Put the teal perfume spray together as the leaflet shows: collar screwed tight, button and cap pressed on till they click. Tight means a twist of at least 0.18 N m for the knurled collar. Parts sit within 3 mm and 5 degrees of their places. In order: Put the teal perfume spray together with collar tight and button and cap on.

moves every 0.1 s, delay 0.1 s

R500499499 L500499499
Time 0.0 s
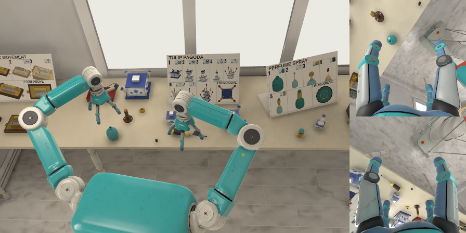C549 R490782459500600500402500522126t500427623i572500623m500572623r428500623e550742422 L395775496500600501598500478126t500573623i573500623m500427623r427500623e339736451

B503500502
B512500507
B525500515
B536501523
L499500502 B546501529
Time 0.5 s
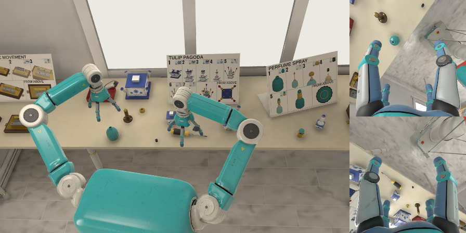C549 R489782467500600500402500520126t500427623i572500623m500572623r428500623e550742429 L393775502500600501598500480126t500573623i573500623m500427623r427500623e339736455

R499499500 B554502531
B560504532
B564505532
B565505528
B563506523
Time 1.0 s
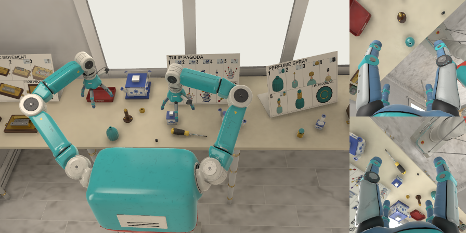C549 R480782505500600500400500505126t500427623i572500623m500572623r428500623e547742473 L380775525500600501600500495126t500573623i573500623m500427623r427500623e334736469

B559506518
R500498499 B551507508
B542507501
B531508495
B519509488
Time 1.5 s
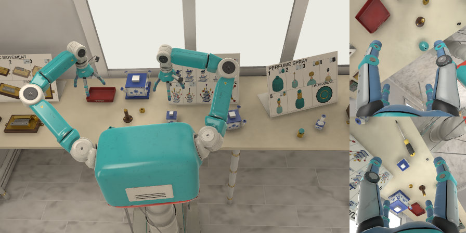C549 R469783536500600500400500493126t500427623i572500623m500572623r428500623e538742515 L368776544500600501600500507126t500573623i573500623m500427623r427500623e328736483

hold
hold
hold
hold
hold
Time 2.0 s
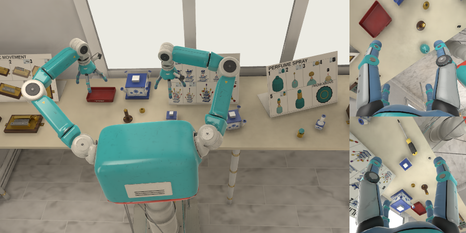C549 R472782537500600500400500496126t500427623i572500623m500572623r428500623e540742518 L370775548500600501600500504126t500573623i573500623m500427623r427500623e328736490

hold
hold
hold
hold
R513503497t500502500i499500500m500499500r501500500 L508510500t500498500i498500500m500502500r502500500 B500500500
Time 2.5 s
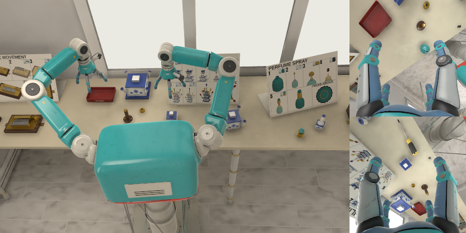C549 R472782538500600500400500496126t500427623i572500623m500572623r428500623e540742517 L370775548500600501600500504126t500573623i573500623m500427623r427500623e328736490

R527507495t500510500i490500500m500490500r510500500 L517523501t500490500i490500500m500510500r510500500
R543512492500501500500t500512500i488500500m500488500r512500500 L527537502t500488500i488500500m500512500r512500500
R554515491500502500500t500510499i489500499m500489499r511500499 L533548503t500490500i489500500m500511500r511500500
R560517490t500507499i490500499m500490499r510500499e555512468 L536554503t500493500i489500500m500511500r511500500
R562518489500501500500t500506500i489500500m500489500r511500500e552511462 L537554503500500500500t500494500i489500500m500511500r511500500e520514526
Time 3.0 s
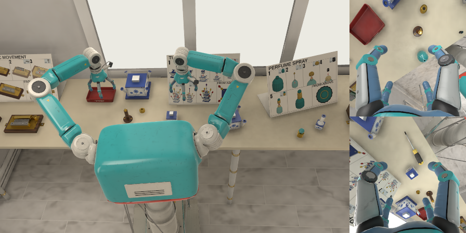C549 R492789534500600500400500497105t500441623i559500623m500559623r441500623e556746511 L383794550500600501600500504106t500560623i559500623m500441623r441500623e331740496

R562518489500502500500t500505500i488500500m500488500r512500500 L537552503t500495500i489500500m500511500r511500500e523515526
R562518490500502500500t500506500i488500500m500488500r512500500 L535550504t500494500i489500500m500511500r511500500e524519526
R561518489500502500500t500507500i488500500m500488500r512500500 L528541503t500493500i489500500m500511500r511500500e520518521
R561517489500502499500t500508500i488500500m500488500r512500500 L519528501500500500500t500492500i488500500m500512500r512500500e515513514
R561517489500502499500t500509500i489500500m500489500r511500500 L510513500t500492500i488500500m500512500r512500500
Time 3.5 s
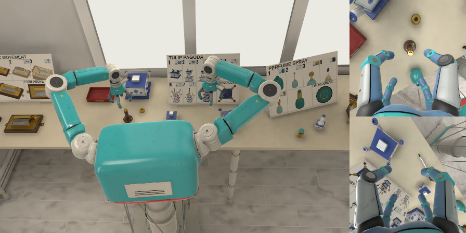C549 R525799529500600500400500501078t500450623i542500623m500542623r458500623e581752488 L400820552499600500600501504079t500550624i543500624m500457624r457500624e343749510

R561518489500502500500t500509500i495500500m500495500r505500500 L503503500t500492500i488500500m500512500r512500500
R561518490500502500500t500512500i495500500m500495500r505500500 Lt500490500i487500500m500513500r513500500
R562518490500502500500t500503500i498500500m500498500r502500500 Lt500488500i494500500m500506500r506500500
R562518490500503500500t500509498i483500495m500483495r517500495 Lt500487499i494500499m500506499r506500499
R561518490t500503500i499500500m500499500r501500500 Lt500487499i496500499r504500499
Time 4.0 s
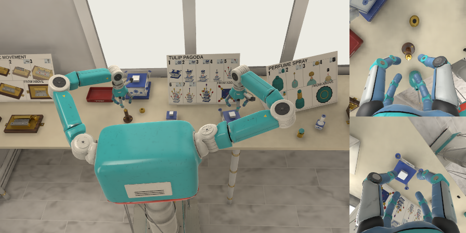C549 R559810523500600500400500505056t500463623i533500623m500533623r467500623e590754460 L402822553499600500600501504049t500534624i528500624m500472624r472500624e345750511

R561518490501502499500t500509498i489500497m500489497r511500497 Lt500492497i485500495m500515495r515500495
R562518490501502499500t500501501i507500502m500507502r493500502 Lt500498500i498500500m500502500r502500500
R562518490500502500500 Lt500494498i491500497m500509497r509500497
R561518490500502500500 Lt500483493i480500489m500520489r520500489
R562518490501502499500 Lt500499500i499500500m500501500r501500500
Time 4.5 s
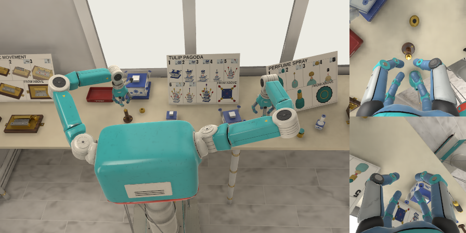C549 R592820518499600500400499508049t500468623i530500623m500530623r470500623e590753447 L402822553500600500600500504025t500522621i517500621m500483621r483500621e345750511

R562518490501502499500i501500500m500501500r499500500 Lt500506503i511500504m500489504r489500504
R562518490500502499500
R561518490500502500500 Li509500503m500491503r491500503
R559518490 Lt500501501
R557517491500501499500
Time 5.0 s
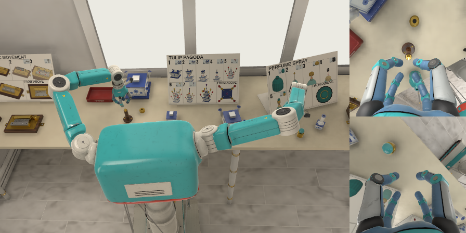C549 R626831512499600500401499512051t500468623i532500623m500532623r468500623e591755451 L402822553500600500600500504033t500524623i523500623m500477623r477500623e345750511

R546513493
R532508495501501499500
R517503497
hold
hold
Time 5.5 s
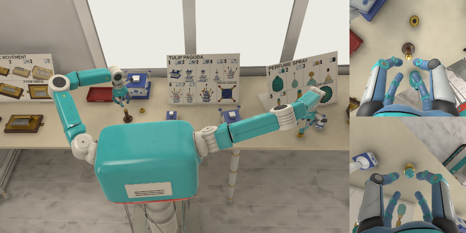C549 R644836510500600500401500513051t500468623i532500623m500532623r468500623e592763463 L402822553500600500600500504034t500524623i523500623m500477623r477500623e345750511

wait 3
R500498499 L500498499
hold
hold
L500498499
hold
L500500499t500495500i497500500m500503500r503500500
L501510498i496500500m500504500r504500500
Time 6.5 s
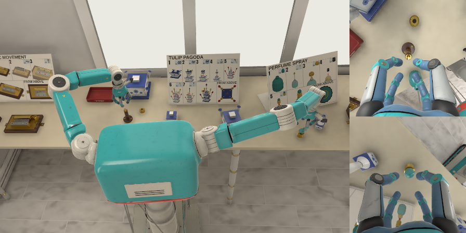C549 R644836510500600500401500513051t500468623i532500623m500532623r468500623e592762462 L402822552499600500600501504034t500524623i523500623m500477623r477500623e345750511

L501521498500500499500t500495500i496500500m500504500r504500500
L501525499t500497500i496500500m500504500r504500500
L500524499t500495498i495500498m500506498r506500498
L500519499t500499500i498500500m500502500r502500500
L500514499t500495498i494500498m500506498r506500498
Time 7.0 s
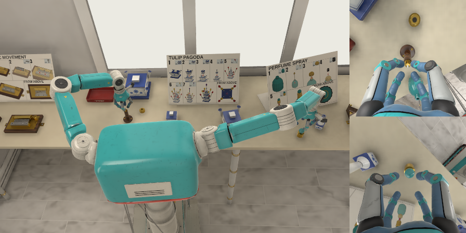C549 R644836510500600500401500513051t500468623i532500623m500532623r468500623e592762462 L402832552500600500600500504021t500517623i518500622m500482623r482500623e345755513

L500507499t500501501i501500501m500499501r499500501
Li501500501
Lt500503501
Lt500496501i497500501m500503501r503500501
Lt500495500i496500500
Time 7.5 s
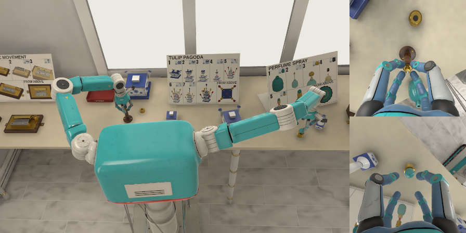C549 R644836510500600500401500513051t500468623i532500623m500532623r468500623e592762462 L402836552500600500600500504020t500517623i517500623m500483623r483500623e345758514

Lt500494500i495500500m500505500r505500500
Lt500498499i498500499m500502499r502500499
Lt500494496i491500495m500509495r509500495
Li492500496
Lt500494497i491500496m500508496
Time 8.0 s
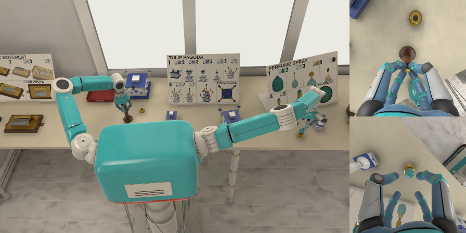C549 R644836510500600500401500513051t500468623i532500623m500532623r468500623e592762462 L402836552500600500600500504010t500511623i512500623m500488623r489500622e345758514

Lm500509496r508500496
Lt500493497i491500496m500510496r509500496
Li490500495m500511495r510500495
Lt500492496i489500494m500512494r512500494
L500498500t500491495i487500493m500514492r513500493
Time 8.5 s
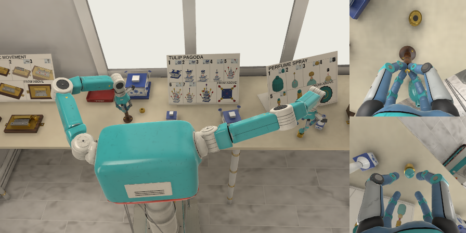C549 R644836510500600500401500513051t500468623i532500623m500532623r468500623e592762462 L402836552500600500600500504007t500510622i511500622m500489622r490500622e345758514

L500488500t500490494i486500492m500515491r514500492
L500476499t500489494i485500491m500516491r515500491
L500467499i484500490m500517489r517500490
L500464499t500488493i482500489m500518488r518500489
L500464500t500487492i481500488m500520487r519500488e500482493
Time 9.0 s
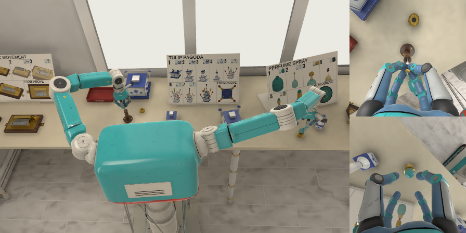C549 R644836510500600500401500513051t500468623i532500623m500532623r468500623e592762462 L402826552500600500600500504007t500509622i511500622m500489622r490500622e344754512

L499465498m500521487r520500487e500481492
L495465491
L489466481
L480473465
L473482452
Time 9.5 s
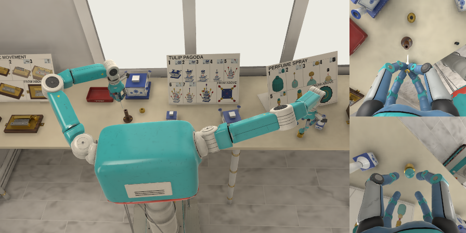C549 R644836510500600500401500513051t500468623i532500623m500532623r468500623e592762462 L399808546501600500600499504007t500509622i511500622m500489622r490500622e341744506

L470495447499500501500
L471506450
L478513461
L485514474e483503482
L493508487
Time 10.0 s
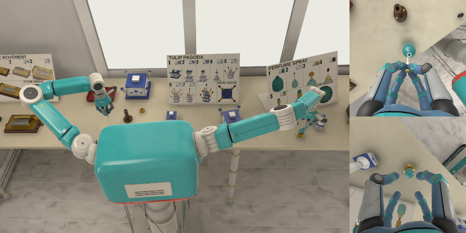C549 R644836509500600500401500513051t500468623i532500623m500532623r468500623e592763462 L385810522500600500600500504006t500509622i511500622m500489622r490500622e323743489

hold
hold
hold
L501509499
L501518498
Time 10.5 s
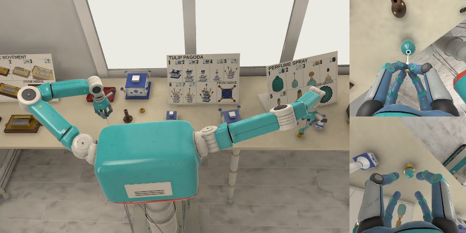C549 R644836510500600500401500513051t500468623i532500623m500532623r468500623e592763462 L384811520500600500600500504006t500509622i511500622m500489622r490500622e321743487

L500521498
L500521499
L501521499
L501521499
L501520500
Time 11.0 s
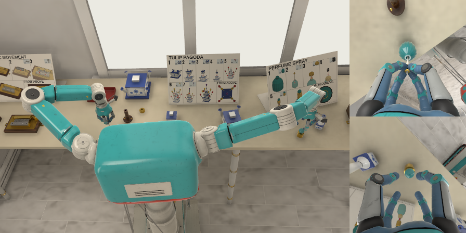C549 R644836510500600500401500513051t500468623i532500623m500532623r468500623e592762462 L384824520500600499600500504006t500509622i511500622m500489622r490500622e322747491

L501518500
L500514499m499521486e502504505
L500511499
L500510499
R500499499 L500510499
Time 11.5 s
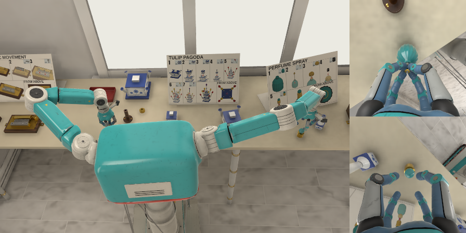C549 R644836509500600500401500513051t500468623i532500623m500532623r468500623e592762462 L385833520500600499600500504006t500509622i511500622m500489622r490500622e323751494

L500505500
hold
hold
hold
hold
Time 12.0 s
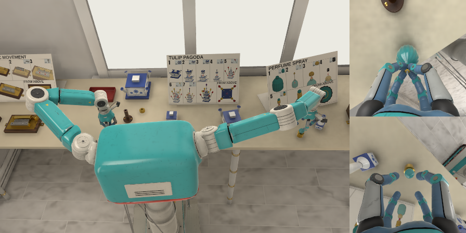C549 R644836509500600500401500513051t500468623i532500623m500532623r468500623e592762462 L385834520500600500600500504007t500509622i511500622m500489622r490500622e323752495

L499499499t500490494i485500491m499516490r516500490
Lt500497498i495500497m500506497r506500497
Lt500501500i501500500m500499500r499500500
Lt500502500i502500500m500498500r498500500
L500499500t500503500i503500500m500496500r496500500
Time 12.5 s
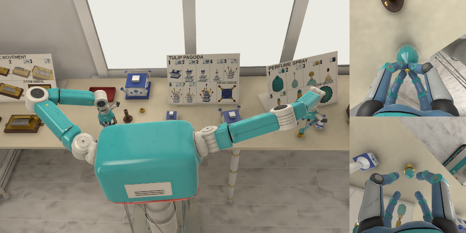C549 R644836509500600500401500513051t500468623i532500623m500532623r468500623e592762462 L384834520500600500600500504009t500511622i512500622m500488622r489500622e323752495

Lt500504500i504500500m500496500r496500500
Lt500507500i506500500m500494500r494500500
Li505500501m500495501r495500501
Lt500504501i504500501r496500501
hold
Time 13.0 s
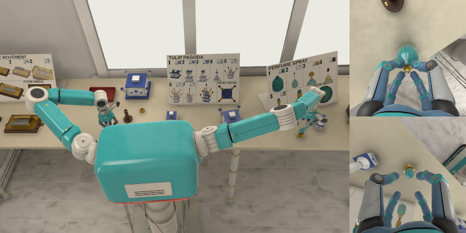C549 R644836509500600500401500513051t500468623i532500623m500532623r468500623e592762462 L384834520500600499600500504023t500518622i518500622m500482623r482500623e323752495

L500497499t500505500i505500500m500495500r495500500
L500487499t500513500i513500500m500487500r487500500
L501475500500499500500r487500500
L505470505500496500500i509500500
L510470513500491500500
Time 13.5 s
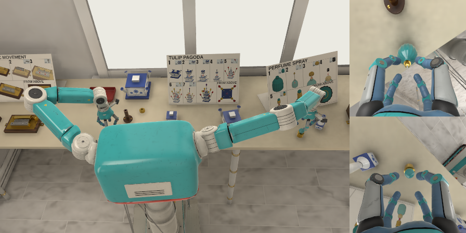C549 R644836509500600500401500513051t500468623i532500623m500532623r468500623e592762462 L385828520500600500600500505047t500531623i529500623m500471623r471500623e322750493

L520474525500477500500m500498500e521486514
L529479534500462500500e532486523
L533486538500454501500e537491527
L531492537500452501500e537494525
L529496534501452501500e537496522
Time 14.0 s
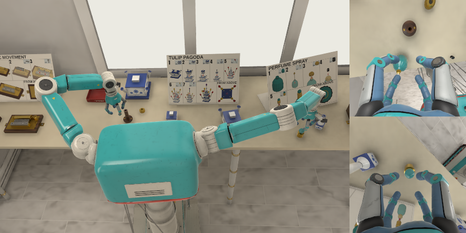C549 R644836509500600500401500513051t500468623i532500623m500532623r468500623e592762462 L398817536500600499580501560051t500532623i532500623m500468623r468500623e335744502

L528499533501451501500e536497519
L527505531501451500500
L526511531501451500500
L524520528501451501500
L523527526500451501500
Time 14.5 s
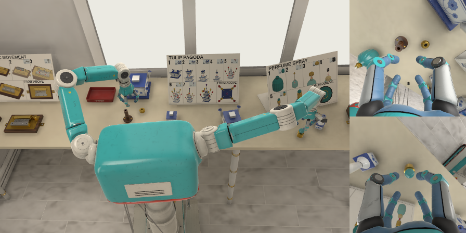C549 R644836509500600500401500513051t500468623i532500623m500532623r468500623e592762462 L413820554500600500501500600051t500532623i532500623m500468623r468500623e354744513

L521535524501452500500
L518539521501455501500
L514535516501464501500
L511526512501476500500
L506513506501488500500
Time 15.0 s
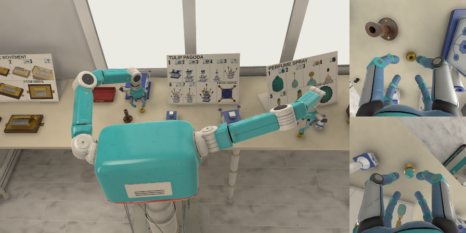C549 R644836510500600500401500513051t500468623i532500623m500532623r468500623e592762462 L422839565499600500431500572051t500532623i532500623m500468623r468500623e372755521

L501504501500496500500
hold
hold
L499509501t500496500i496500500m500504500r504500500
L499520502t500495500m500505500r505500500
